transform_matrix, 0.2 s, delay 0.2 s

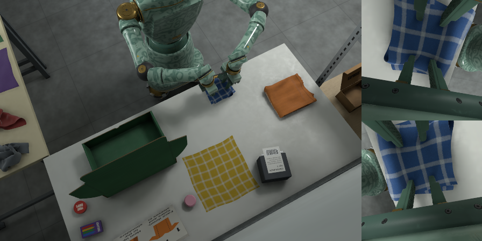R 624 -24 819, 1 20 -98, 100 0 1, 29. L 623 61 820, 0 -20 -98, -100 0 0, 29. Base. Camera 1223 -428 2210, -35 13 -93, 45 89 -5
right matrix: 0.000 1.000 0.011 0.624 0.979 -0.002 0.205 -0.024 0.205 0.011 -0.979 0.819; gripper: 0.029
left matrix: 0.001 -1.000 0.003 0.623 -0.979 -0.002 -0.202 0.061 0.202 -0.002 -0.979 0.820; gripper: 0.029
base: 0.000 0.000 0.000

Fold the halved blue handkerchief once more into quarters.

right matrix: 0.000 1.000 0.012 0.624 0.979 -0.002 0.205 -0.023 0.205 0.011 -0.979 0.816
left matrix: 0.001 -1.000 0.003 0.623 -0.979 -0.002 -0.202 0.062 0.202 -0.003 -0.979 0.818
